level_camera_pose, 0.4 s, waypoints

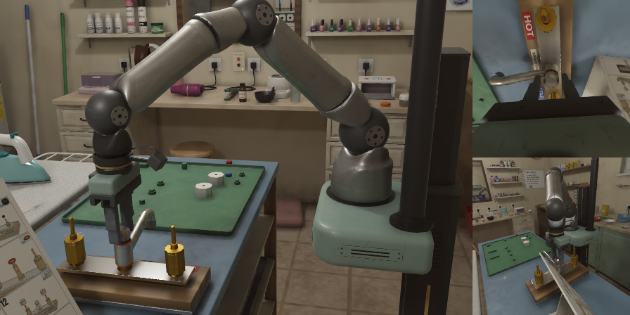R -223 414 828, 0 100 0, -23 0 -97, 42. Base. Camera 538, -1 32 95, 100 3 0
R444604457500600500477500403042 B500500500

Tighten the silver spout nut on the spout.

R444604457500600500513500401042
